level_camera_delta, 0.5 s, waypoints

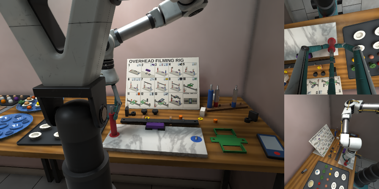R -140 346 676, 1 100 0, -69 0 73, 21, tips 0 -18 200, 16 9 200, -13 8 199. Base. Camera 1253, -2 35 93, 100 5 0

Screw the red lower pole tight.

R500500500501635501485t500515495i482489493m516490493 B500500500
